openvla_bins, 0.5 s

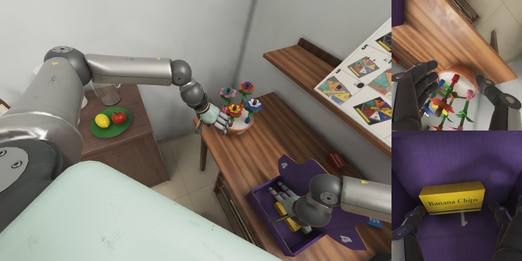R 375 315 629, 28 44 86, -40 -76 52, 118, tips 0 -69 145, 23 102 130, 0 67 147, -23 103 129. L 92 -19 710, 45 45 78, -79 -21 58, 69, tips 0 44 145, 23 -42 146, 0 -42 147, -23 -42 147. Base. Camera 1501, 0 -58 -81

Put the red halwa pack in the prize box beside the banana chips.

100 59 79 129 106 104 191 128 138 130 128 126 130 128 113 130 128 126 129 128 128 128 128 128 128 141 128 128 128 128 128 128 128 128 128 128 128 128 128 128 128
